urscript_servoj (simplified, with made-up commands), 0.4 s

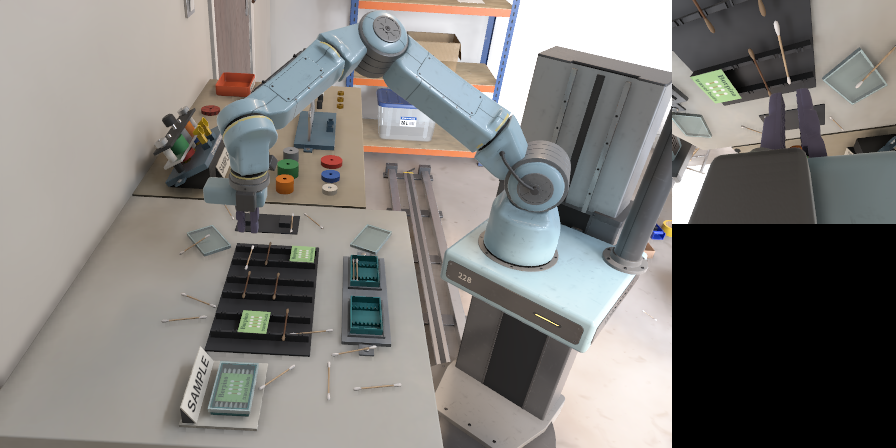R joints -110 -56 -114 88 -80 86 -59, 519 -329 84, -3 -3 -100, 63 -78 1, 12. Torso joints 536. Camera 1060 328 639, -64 -54 -54, -67 74 5
servoj([-1.9154, -0.9828, -1.9965, 1.5410, -1.4024, 1.5095, -1.0320])
rq_move(212)
set_torso([0.536])

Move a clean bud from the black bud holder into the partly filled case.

servoj([-1.9193, -1.0433, -2.0254, 1.5789, -1.4409, 1.4347, -0.9517])
